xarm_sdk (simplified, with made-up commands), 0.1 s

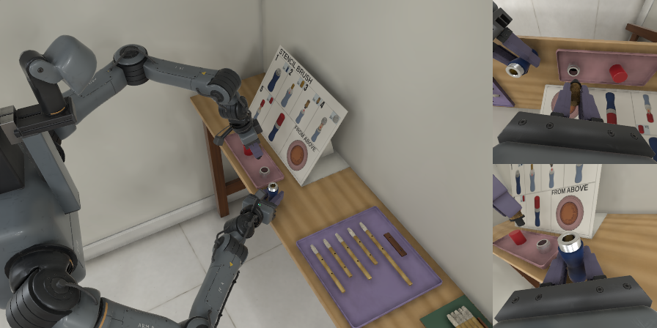R 643 99 37, 77 59 -26, 61 -79 0, 33. L 632 220 125, 30 -1 -95, 4 100 0, 19. Base. Camera 299 -761 1160, 20 66 -73, 94 -34 -6
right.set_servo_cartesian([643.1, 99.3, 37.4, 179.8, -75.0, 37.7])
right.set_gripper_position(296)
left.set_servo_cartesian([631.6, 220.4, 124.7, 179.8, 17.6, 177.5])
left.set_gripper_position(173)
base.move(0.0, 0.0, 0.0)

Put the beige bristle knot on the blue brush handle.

right.set_servo_cartesian([642.9, 99.2, 36.7, 179.9, -74.8, 37.7])
right.set_gripper_position(0)
left.set_servo_cartesian([631.6, 171.3, 133.7, 179.8, 17.6, 173.0])
left.set_gripper_position(141)
base.move(0.0, -0.1, 0.0)
